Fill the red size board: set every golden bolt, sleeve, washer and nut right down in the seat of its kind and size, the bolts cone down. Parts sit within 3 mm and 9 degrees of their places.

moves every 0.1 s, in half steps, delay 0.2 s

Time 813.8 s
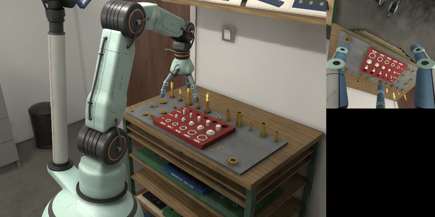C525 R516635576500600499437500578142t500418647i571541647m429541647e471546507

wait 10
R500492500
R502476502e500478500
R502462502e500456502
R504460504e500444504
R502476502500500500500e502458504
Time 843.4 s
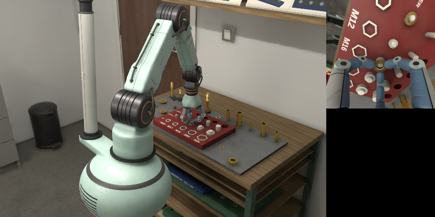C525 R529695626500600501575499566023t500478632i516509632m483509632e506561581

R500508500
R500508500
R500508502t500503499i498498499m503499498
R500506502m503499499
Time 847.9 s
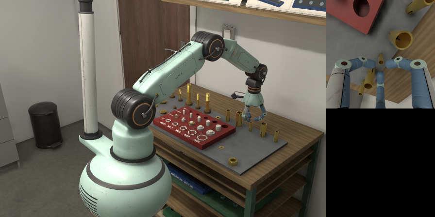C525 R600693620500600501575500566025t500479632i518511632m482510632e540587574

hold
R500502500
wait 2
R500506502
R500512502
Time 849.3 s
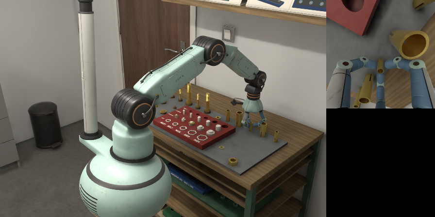C525 R600701620500600501575500566018t500483632i515509633m485508632e541592576

Rt500504500i496498500m504498500
Rt500501500i498499500m504498500
Rt500501499i498499498m502499498
Rt500502498i495497496m505497496
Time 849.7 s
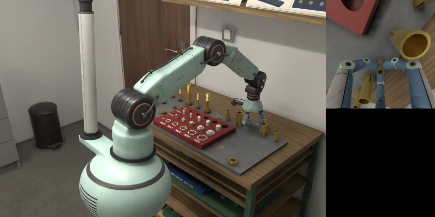C525 R600701620500600501575500566011t500486633i512507633m488507633e541592576

Rt500505496i492496494m506496494
R500494500i493496495
R500486500t500504497m506497496
R500476500
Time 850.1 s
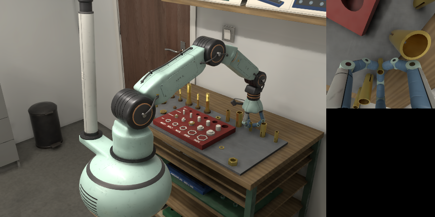C525 R600701620500600501575500566009t500487632i511506632m489506632e541591576

R498468500
R494458502
R486448507500498500500
R465438516500496500500
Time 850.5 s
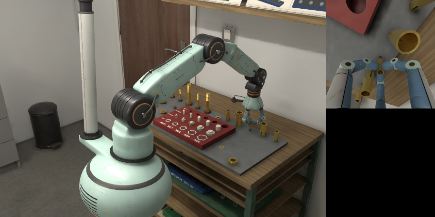C525 R599695620500600501575500566009t500487631i511506632m489506631e539587575

R442438524498496500500
R420450534498496500500
R409466540500494502500
R403480543500494502500
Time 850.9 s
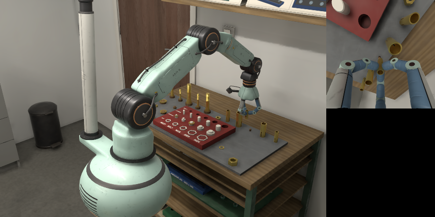C525 R590682624501600500574499568009t500487631i511506632m489506631e531575575

R403490543500494502500
R401496545500492502500
R401498545500492500500
R399500545500494500500
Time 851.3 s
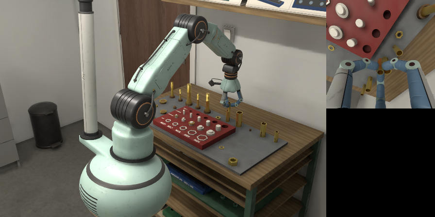C525 R569678634500600501570499571009t500487631i511506632m489506631e520568579

R401500545500494502500
R401500543500494502500
R401500543500494502500
R401502543500494502500
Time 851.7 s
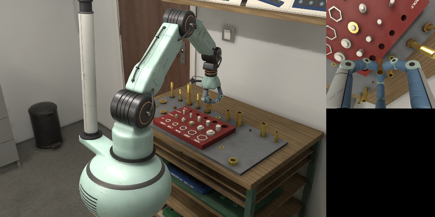C525 R547678644500600500567500575009t500487631i511506632m489506631e509565583

R407510543500494502500
R422522534
R444530524500498500500
R471530512
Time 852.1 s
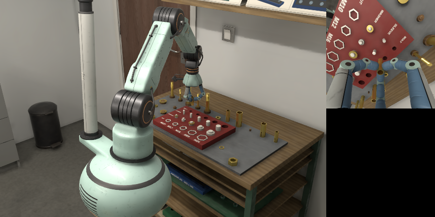C525 R527680653500600500563500577009t500487631i511506632m489506631e501566588

R488526505
R498516502
R500510500i495496496m505496497
hold
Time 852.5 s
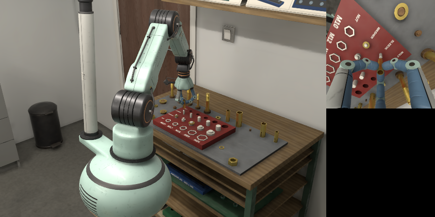C525 R521686655500600500563500578009t500487631i511506632m489506631e499568591

hold
hold
R500502500
R498504502
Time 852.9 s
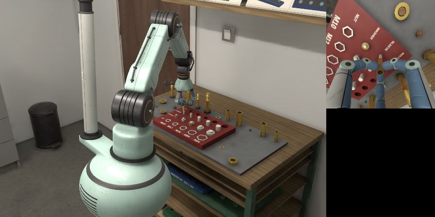C525 R521687655500600500563500578009t500487631i511505632m489506632e500569592

R498506502
R500508500
R500510500
R500512500
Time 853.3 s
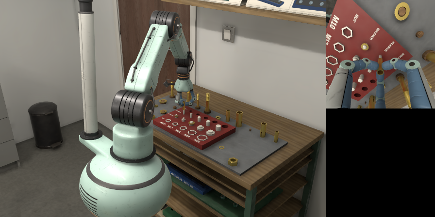C525 R521688655500600500563500578009t500487631i511505632m489506632e500569592

R500510500
R500510500
R500510500
R500512500
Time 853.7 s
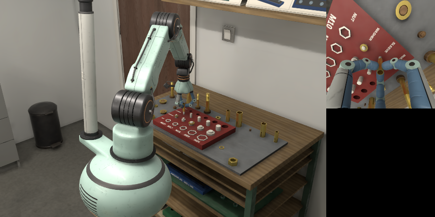C525 R521690655500600500563500578009t500487631i511505632m489506632e500571593

R500512500
R500510500
R500510500
R500510500
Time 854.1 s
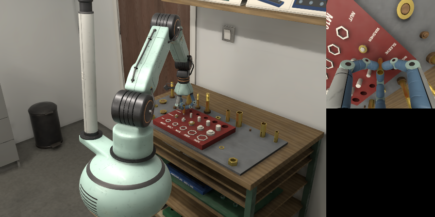C525 R521693655500600500563500578009t500487631i511505632m489506632e500572594

R500508500t500502499i497498498m503498498
Rt500501500i499500500m501500500
Rt500498500i502501500m498501500
Rt500496500i504502500m496502500
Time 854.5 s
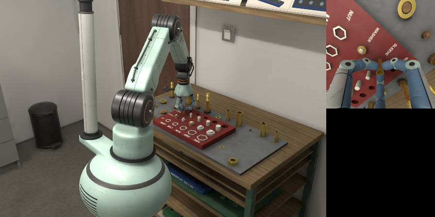C525 R521694655500600500563500578011t500486632i512506632m488506632e501573594

hold
Ri502501500m498501500
Ri502501500m498501500
Rt500499501i501501501m499501501
hold
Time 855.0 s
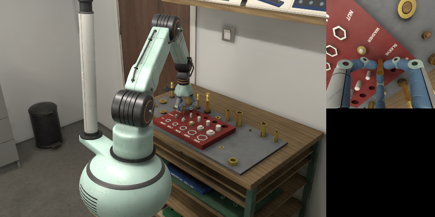C525 R521694655500600500563500578020t500481633i516508633m484509633e501573594

Ri501501501m500501501
Rm500501500
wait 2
R500494500
R500484500t500494500i505503500m495503500
R498472500t500488501i510507500m489506500
R494464504
R479472514t500493500
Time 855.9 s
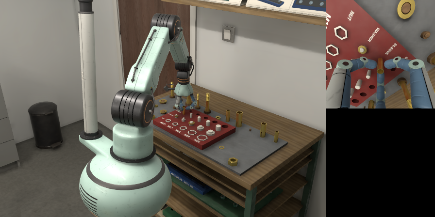C525 R521692655500600500563500578025t500479633i518510633m482510632e500571593

R460490527
R441506542
R425518551
R420528554
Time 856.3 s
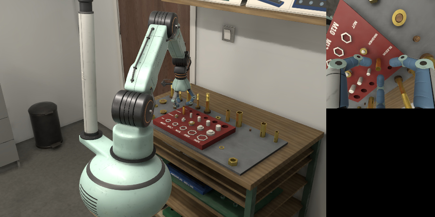C525 R515688660500600500563500578045t500469633i526515633m474515633e496571595

R423534551
R437540541
R458544527
R479538514502500502500
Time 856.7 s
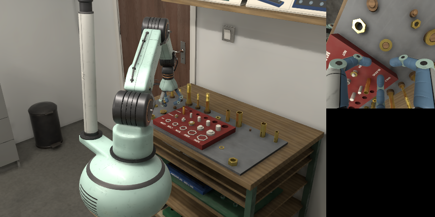C525 R498694671501600499563500578045t500469633i526515633m474515633e488580603

R492526505
R498516500
R500508502
R500504500
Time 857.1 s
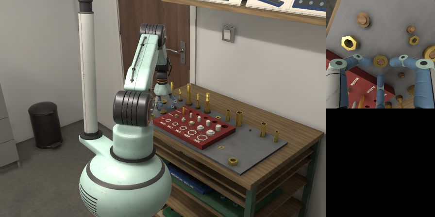C525 R494701673500600500563500578045t500469633i526516633m474515633e486585605

hold
hold
hold
R502506500
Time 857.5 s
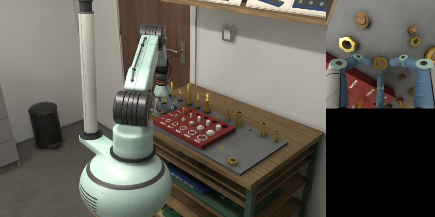C525 R494702673500600500563500578045t500469633i526516633m473515633e487585606

R500512500
R500516500
R500514500t500503500i496497500m504498500
R500510500
Ri496497500m504498500
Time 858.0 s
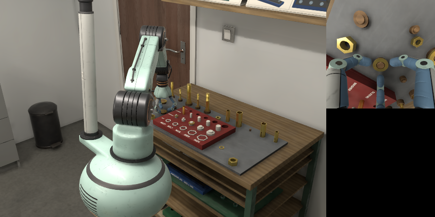C525 R494705673500600500563500578044t500470633i526515633m474515633e487587606

R500502500t500506500i495497500m504498500
Ri495497500m504498500
Rm504498500
Rt500499500i499500500m501500500
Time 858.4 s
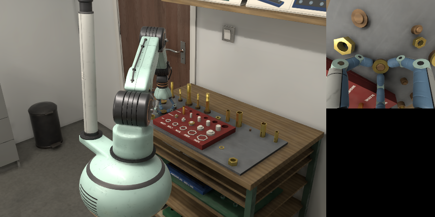C525 R494705673500600500563500578034t500474633i521512633m478513633e487587607

Rt500500498i497498497m503498498
Rt500502498i495497497m505497497
R500500500
R500496500t500503499
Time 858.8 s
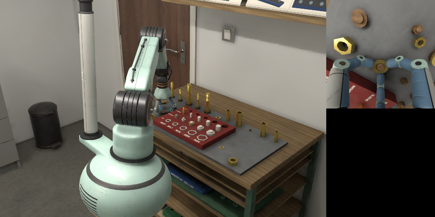C525 R494705673500600500563500578030t500476632i519511632m480511632e487587607

R500490500
R500482500i495498498
R502476498
R507464491
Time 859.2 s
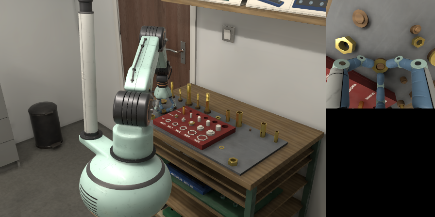C525 R494703673500600500563500578029t500476632i519511632m480511632e487586606

R515454481500502500500
R531450460500504500500
R546452441500506500500
R557464428500506500500
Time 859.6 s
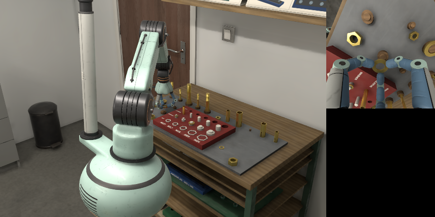C525 R498694669500600501564500577029t500476632i519511633m480511632e488577601

R561478422498506500500
R564486417498508500500
R564492417498508500500
R564496417498508500500
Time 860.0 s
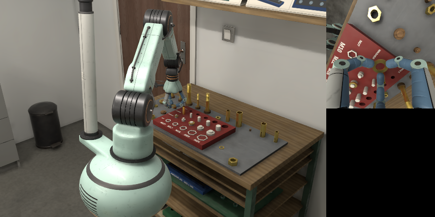C525 R510688652500600501568499574029t500476632i519511633m480511632e495565591

R562496417498508500500
R564494417500508498500
R565496419500506498500
R563502419498506500500
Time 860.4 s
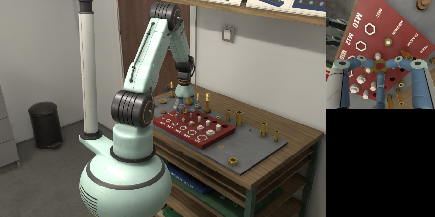C525 R524687634500600501572499569029t500476632i519511633m480511632e502559581

R559508424498506500500
R546520441
R533530458498504498500
R518530477
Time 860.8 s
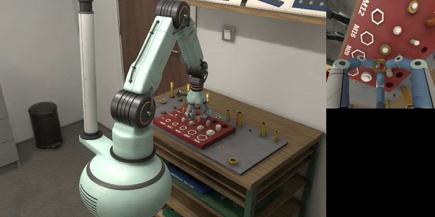C525 R536689618499600501575500567029t500476632i519511633m480511632e509556574

R507522491
R500514498
R500508500
hold
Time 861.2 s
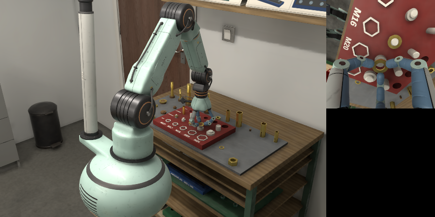C525 R539694615500600500575500566029t500476632i519511633m480511632e512559575

Ri495497497
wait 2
R500502502
R500504502
R500506500
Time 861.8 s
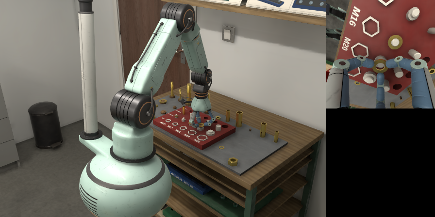C525 R539695615500600500575500566029t500476632i519511633m480511632e512559576

R500508500
R500508500
R500506500
R500506500
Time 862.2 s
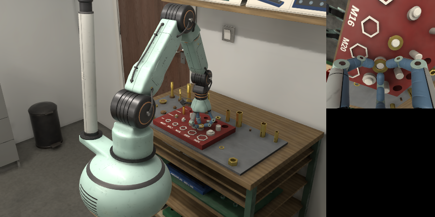C525 R539696615500600500575500566029t500476632i519511633m480511632e512560576

R500508500
R500508500
R500506500
R500506500
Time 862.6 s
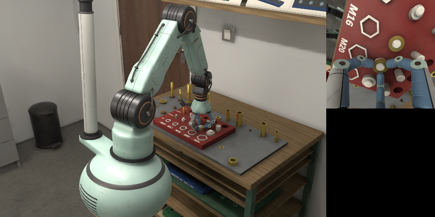C525 R539698615500600500575500566029t500476632i519511632m480511632e513561577

hold
R500500500
hold
hold
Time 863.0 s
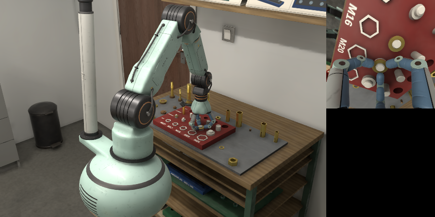C525 R539698615500600500575500566030t500476632i519510632m480511632e513561577

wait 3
Rt500502499i497498499m502499499
Rt500501500i499499500m501500500
Rt500498500i501501500m499501500
Rt500496500i503502500m497502500
hold
